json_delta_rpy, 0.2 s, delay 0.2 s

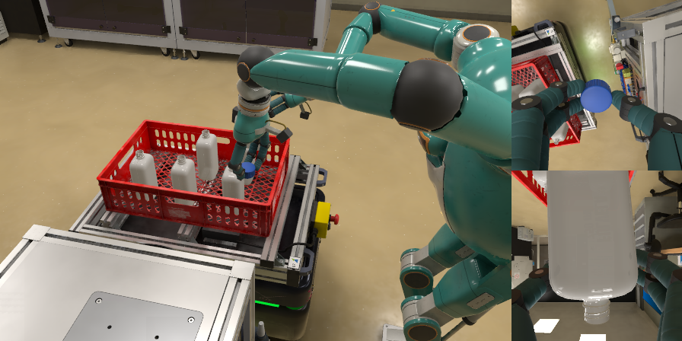R 622 -156 950, 91 -3 -41, 2 100 -3, 78, tips 0 -51 146, 12 44 146, -12 44 146. L 560 258 1031, 10 -5 -99, 32 95 -1, 26, tips 0 23 145, 12 -20 146, -12 -20 147. Camera 380 974 1589, 17 -77 -61, -98 -22 0

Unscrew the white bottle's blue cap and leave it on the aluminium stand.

{"right": {"position": {"x": 2.9, "y": -31.2, "z": -25.6}, "rotation": {"roll": 1.2, "pitch": 0.8, "yaw": -5.7}, "grip": 0.49}, "left": {"position": {"x": 3.8, "y": 41.8, "z": -17.7}, "rotation": {"roll": 0.9, "pitch": 0.4, "yaw": -6.1}, "grip": 0.09, "thumb": {"thumb_x": 0.0, "thumb_y": -1.0, "thumb_z": 0.0}}}
